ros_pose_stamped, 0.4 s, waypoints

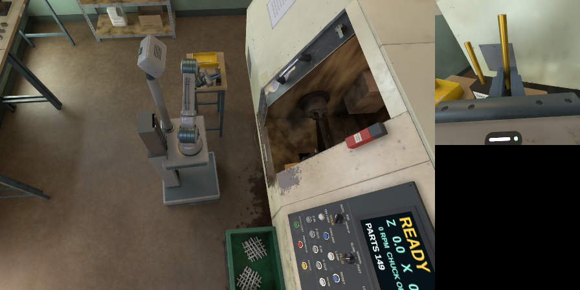R 316 523 83, 92 39 -8, 38 -92 -10, 9. Base. Camera 127 -704 1545, 7 41 -91, 99 -13 1
pose: {position: {x: 0.3160, y: 0.5235, z: 0.0831}, orientation: {x: -0.726, y: -0.111, z: -0.658, w: 0.167}}
gripper: {position: 0.0094}
base: {forward: 0.0000, left: 0.0000, turn_left: 0.000}

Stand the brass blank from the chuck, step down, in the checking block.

pose: {position: {x: 0.3172, y: 0.5205, z: 0.0743}, orientation: {x: -0.726, y: -0.119, z: -0.661, w: 0.149}}
gripper: {position: 0.0000}
